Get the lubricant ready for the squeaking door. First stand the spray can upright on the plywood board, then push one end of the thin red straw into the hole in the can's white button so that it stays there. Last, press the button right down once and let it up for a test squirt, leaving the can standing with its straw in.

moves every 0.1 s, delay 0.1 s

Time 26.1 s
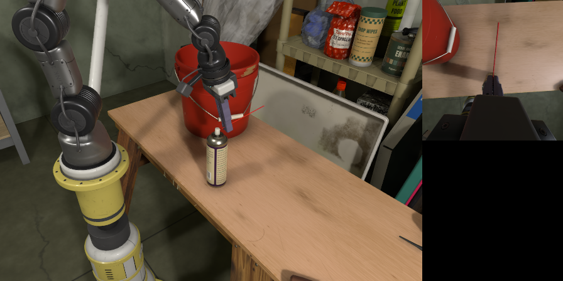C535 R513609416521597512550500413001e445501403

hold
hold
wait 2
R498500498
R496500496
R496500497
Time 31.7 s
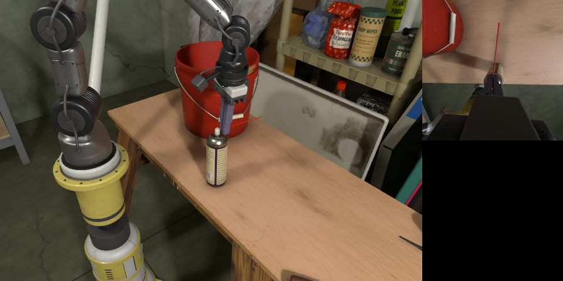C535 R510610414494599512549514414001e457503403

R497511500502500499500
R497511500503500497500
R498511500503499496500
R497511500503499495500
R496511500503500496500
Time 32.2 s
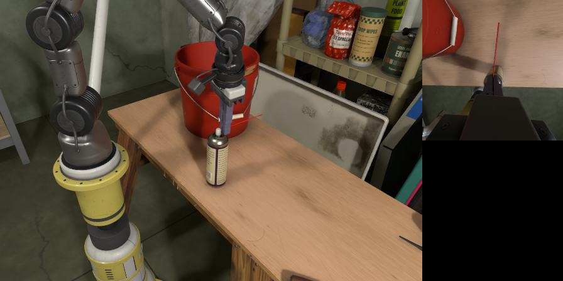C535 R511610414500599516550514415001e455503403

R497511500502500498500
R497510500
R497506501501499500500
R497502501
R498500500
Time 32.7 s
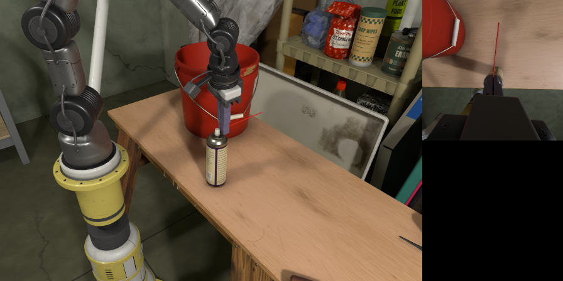C535 R510610414504598518551514415001e452502402

R499500500500500500500
R500500499494501498500
R501500499489501497500
R501500500490501499500
R500501500492501502500
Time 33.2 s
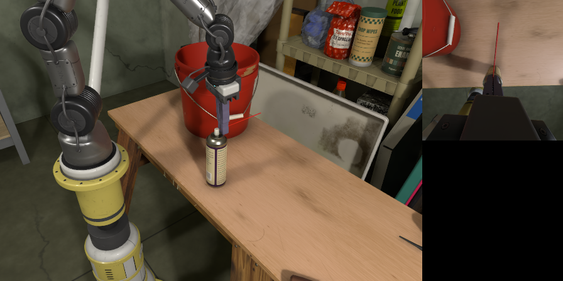C535 R510610414506599508550504414001e450502403

R500501500494500504500
R501501500496500505500
R501501499498500503500
hold
hold
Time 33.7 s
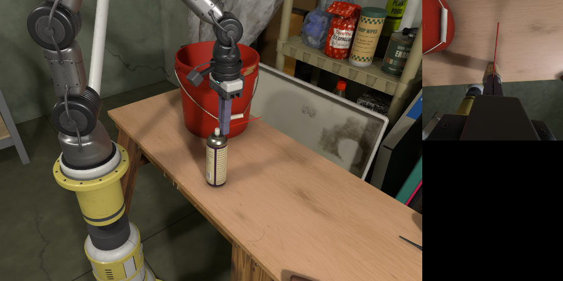C535 R510610414500600500550500413001e454502405

R501501501
R502501502
R502501502
R502501501
hold
hold
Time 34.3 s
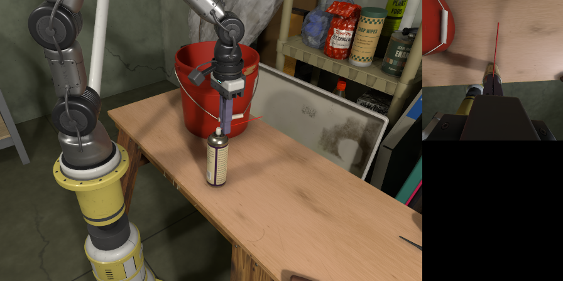C535 R511610414500600500550500413001e454502406

hold
hold
hold
R500501501
hold
hold
R501500500
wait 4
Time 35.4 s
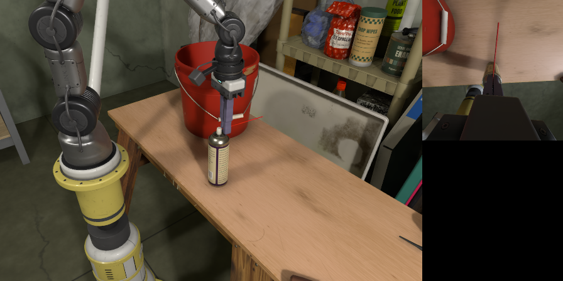C535 R511610414500600500550500413001e455503406

hold
hold
hold
R500499500500500500515
hold
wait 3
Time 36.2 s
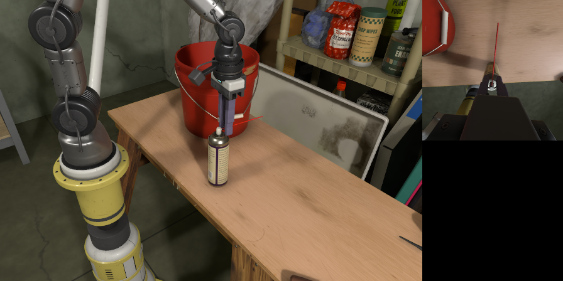C535 R511610414500600500550500413016e454502406

hold
R500499500
R500495500
R499490500
R498485500
R497485499
R496489497
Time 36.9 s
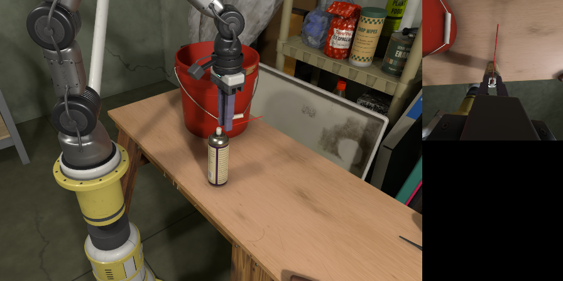C535 R511606414500600500550500413016e452501405

R496495497
hold
hold
R500500500
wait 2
R497502498500500500484
R494504497
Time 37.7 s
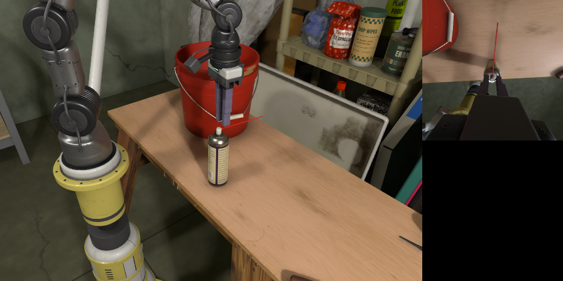C535 R510603413500600500550500413016e449501405

R494505497
R496505498
R498506498
R500507499
R500506500
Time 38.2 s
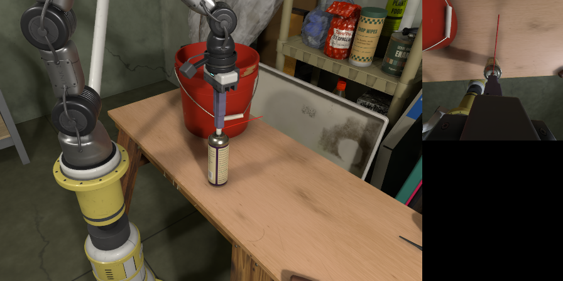C535 R507606412500600500550500413000e448501404

R500506500
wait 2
R499506500
R499507500
hold
R500507500
hold
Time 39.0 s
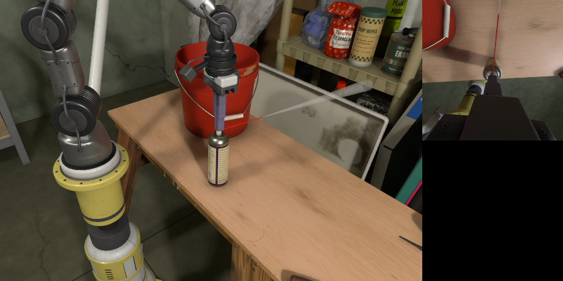C535 R507607412501600500550500413000e449501404

hold
R499509500
R499510500
hold
hold
R499512500
R499513500
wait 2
R498509500
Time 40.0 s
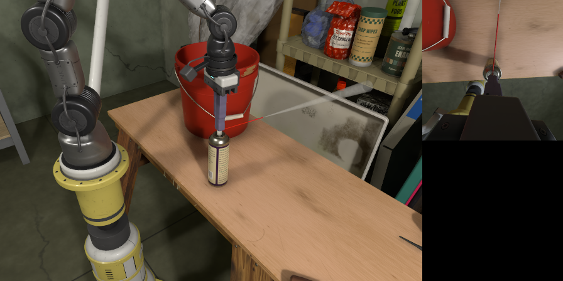C535 R508607412501600500550500413000e449501404

R498503500
R499494500
R500485500
R500483500
R500487500
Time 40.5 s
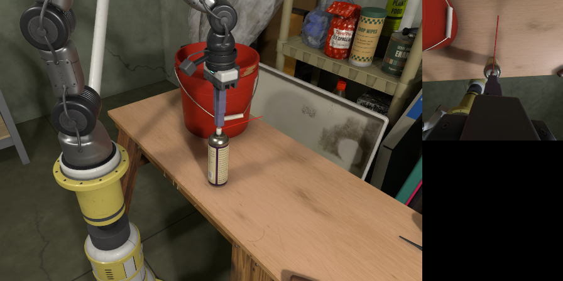C535 R507603412500600500550500413000e447500404

R500493500
hold
hold
hold
R496495500500500500540
R490489499500500500540
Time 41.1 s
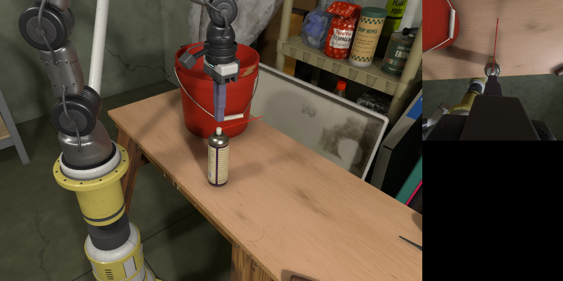C535 R507600412500600500550500413000e445500404

R482481498500500500540
R475475497500500500540
R471472497500500500540
R472473497500500501538
R479479497
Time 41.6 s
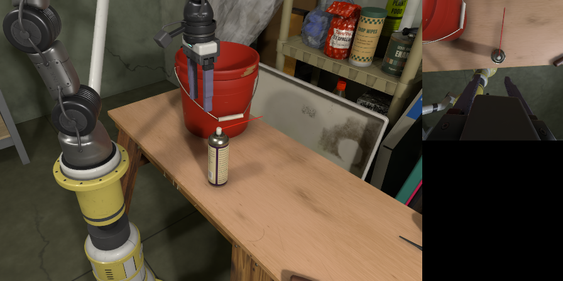C535 R495588410501600500550500413063e429498402

R487487498
R493494499
R498498500
hold
hold
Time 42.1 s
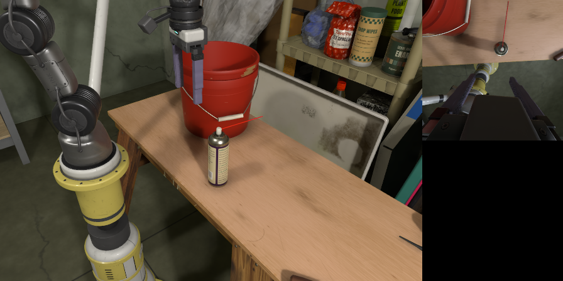C535 R490583410500600500550500413080e421498401

hold
hold
hold
hold
hold
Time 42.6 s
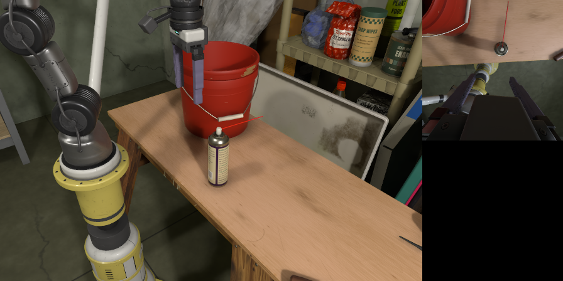C535 R490583410500600500550500413080e421498401

hold
hold
hold
hold
hold
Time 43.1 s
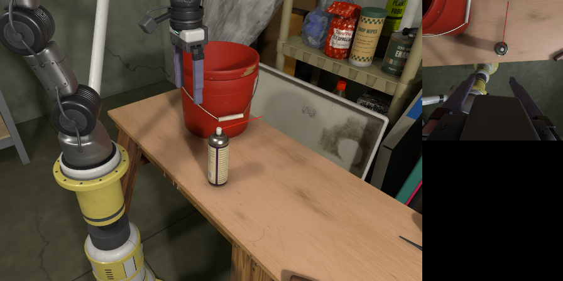C535 R490583410500600500550500413080e421498401

done
